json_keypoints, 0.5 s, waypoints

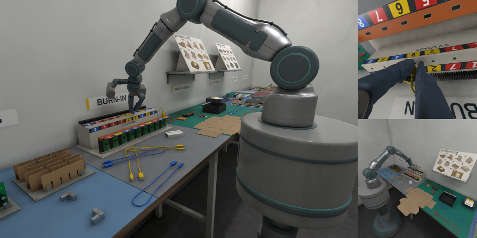R 773 -5 941, 35 -17 -92, 50 86 3, 9. Base. Camera -16 713 1177, 54 -80 -27, -83 -56 0
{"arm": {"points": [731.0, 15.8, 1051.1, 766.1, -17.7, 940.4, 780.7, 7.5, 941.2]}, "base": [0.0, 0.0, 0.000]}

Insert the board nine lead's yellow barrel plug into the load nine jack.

{"arm": {"points": [733.5, 14.7, 1040.0, 770.9, -15.0, 929.4, 781.0, 2.3, 930.0]}}
